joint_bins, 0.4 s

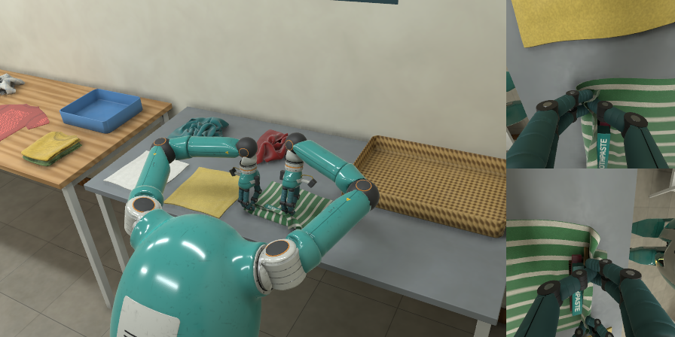R joints 118 50 -68 93 112 -103 -106, 460 -65 63, -30 0 -95, -95 0 30, 0, tips 0 0 141, 12 1 143, -12 4 145. L joints 115 58 -69 108 -81 95 67, 470 97 27, -6 0 -100, 98 -17 -6, 0, tips 0 4 142, 12 -5 144, -12 -7 144. Torso joints 333. Base. Camera -703 -715 1153, 69 46 -56, 50 -86 -10

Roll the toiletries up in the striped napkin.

128 128 128 128 128 128 128 0 128 128 128 128 128 128 128 128 128 133 124 131 113 149 140 137 0 128 127 127 128 128 128 128 128 128 128 128 128 128
